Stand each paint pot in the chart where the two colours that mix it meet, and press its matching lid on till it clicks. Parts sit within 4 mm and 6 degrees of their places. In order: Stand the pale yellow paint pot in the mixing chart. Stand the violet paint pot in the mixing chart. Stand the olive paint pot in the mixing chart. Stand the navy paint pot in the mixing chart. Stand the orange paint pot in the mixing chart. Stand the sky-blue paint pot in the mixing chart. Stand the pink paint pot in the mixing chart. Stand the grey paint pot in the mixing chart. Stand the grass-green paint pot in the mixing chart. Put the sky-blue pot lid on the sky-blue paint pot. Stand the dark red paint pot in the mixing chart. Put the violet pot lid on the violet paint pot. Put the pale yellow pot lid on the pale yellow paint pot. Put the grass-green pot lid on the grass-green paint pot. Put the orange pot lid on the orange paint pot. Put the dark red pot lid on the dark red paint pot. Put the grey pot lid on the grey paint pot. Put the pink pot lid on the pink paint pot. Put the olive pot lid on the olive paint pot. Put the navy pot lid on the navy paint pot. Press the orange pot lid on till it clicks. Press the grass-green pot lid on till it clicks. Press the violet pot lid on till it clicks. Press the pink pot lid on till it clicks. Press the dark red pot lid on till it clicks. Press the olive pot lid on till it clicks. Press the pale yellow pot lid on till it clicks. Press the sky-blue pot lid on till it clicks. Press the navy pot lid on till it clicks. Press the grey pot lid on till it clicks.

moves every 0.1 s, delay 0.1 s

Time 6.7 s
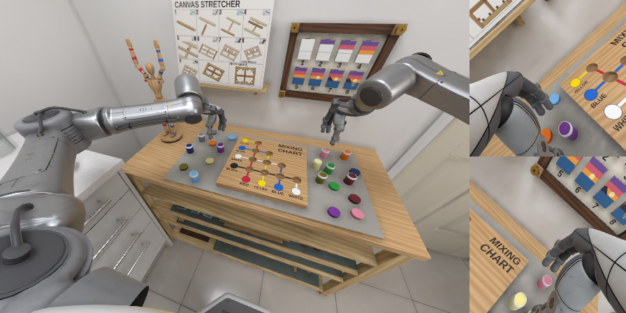C543 R587591374501600501515499599059t512511634i526585636m506586635r489543572e634550278 L482603400500600500451500413059t512489634i526414635m506414635r489457572e391561335

R506545502501495500500t500501500i500499500m500498500r501500500 L503529510501504499500t500499500i500502500m500502500r501500500e507514503
R504537501501495500500t501503500 L502517505501503499500t501497500r500500501
R503530500501496500500t500500501r500500501 Lt500500501r500500501
R502519500501497500500t500502500i500501500 L500500499t500498500
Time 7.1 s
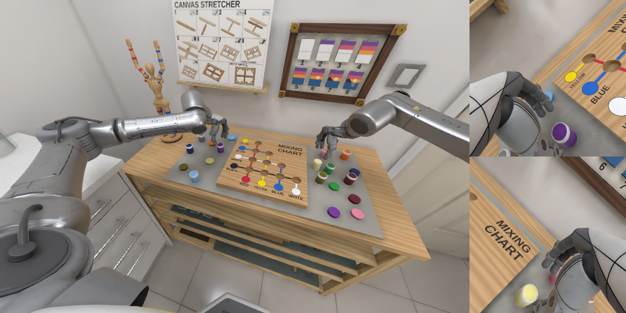C543 R590611376500600501508499600052t513516634i525583635m506583635r490543571e636560276 L483616406501600501446501416051t513484634i525417635m506417635r490457571e393567336

L500498499501500500500
R500500499
hold
hold
